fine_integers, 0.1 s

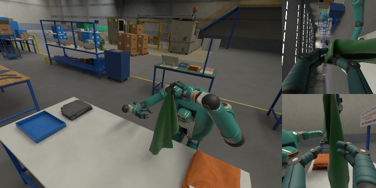R 442 -136 340, -13 96 23, 99 14 1, 38, tips 0 -27 144, 12 28 146, -12 28 146. L 445 20 601, -21 -97 -13, 3 13 -99, 0, tips 0 4 141, 12 -9 145, -12 -7 145. Base. Camera 1074 386 909, -64 -62 -45, -71 70 5
44234,-13616,34003,-9427,-10913,-12036,3806,0,-2737,14441,1152,2779,14592,-1152,2779,14594,44492,2035,60087,-2345,-22499,19760,0,0,415,14114,1152,-878,14453,-1151,-729,14459,0,0,0

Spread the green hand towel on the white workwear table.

43243,-12616,34611,-9418,-10830,-12138,2561,0,-1737,14241,1151,1979,14492,-1151,1979,14494,44484,2035,60093,-2349,-22500,19763,0,0,-1596,12827,1152,949,13548,-1151,1048,13494,-8,19,1
